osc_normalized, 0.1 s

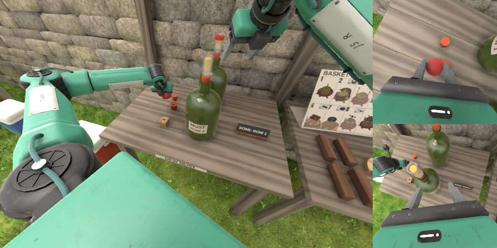R 557 173 428, 41 38 -83, 68 -74 -1, 70. L 609 552 110, 45 25 -85, 49 -87 0, 44. Camera 120 50 580, 56 40 -72, 58 -81 0

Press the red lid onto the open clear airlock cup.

[0.021, -0.081, 0.001, 0.002, -0.001, -0.021, -0.27, -0.042, -0.116, 0.098, -0.001, 0.000, -0.043, 0.38]
